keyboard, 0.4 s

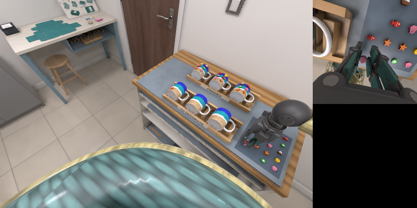R 426 573 226, 0 100 1, 71 1 -70, 19. Base. Camera 1438, 0 80 61, 100 0 0

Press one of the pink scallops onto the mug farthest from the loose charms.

> a37 r68 w35 i2 j1 x18
